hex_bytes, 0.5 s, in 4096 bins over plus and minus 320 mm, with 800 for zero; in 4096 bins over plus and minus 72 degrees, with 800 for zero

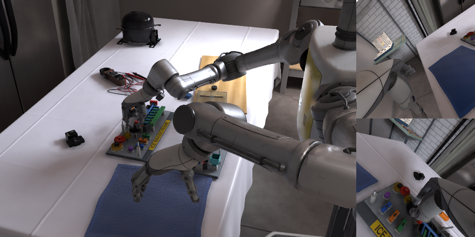R -163 809 1209, 0 100 -1, -100 0 5, 2, tips 17 39 134, 17 65 135, 7 49 68, -11 46 61. L -28 619 659, 0 100 0, 99 0 -15, 104, tips 9 10 133, 25 -112 135, 6 -113 135, -11 -113 131. Base. Camera 875, 0 54 84, 100 1 0

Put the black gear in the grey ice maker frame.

7FF802831800800800FFF800800800800800800800800800800800800800800800800800800000800800800800800800800800800800800800800800800
